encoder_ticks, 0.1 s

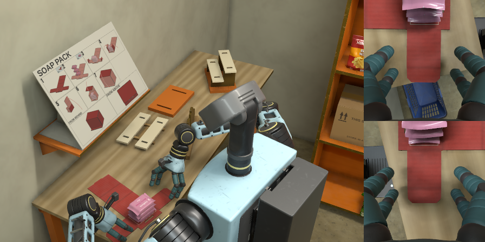R joints 54 57 -73 114 85 -60 52, 413 -102 842, 2 51 -86, 100 -4 0, 81, tips 19 -49 132, 19 48 132, -19 49 132, -19 -49 132. L joints 30 50 -42 111 80 -77 39, 421 132 842, -2 -51 -86, -100 4 0, 81, tips 19 48 131, 19 -49 131, -19 -49 131, -19 49 131. Torso joints 675. Base. Camera -372 733 2021, 51 -61 -60, -77 -64 -1
2664,2693,1214,3349,3018,1369,2641,81,19,-49,132,19,48,132,-19,49,132,-19,-49,132,2390,2613,1570,3306,2956,1167,2497,81,19,48,131,19,-49,131,-19,-49,131,-19,49,131,675,0,0,2048

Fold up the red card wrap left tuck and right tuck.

2668,2684,1189,3338,3005,1387,2641,66,19,-40,123,19,40,124,-19,41,125,-19,-40,123,2384,2604,1558,3295,2938,1177,2492,64,19,41,125,19,-41,126,-19,-41,125,-19,41,125,675,0,0,2048
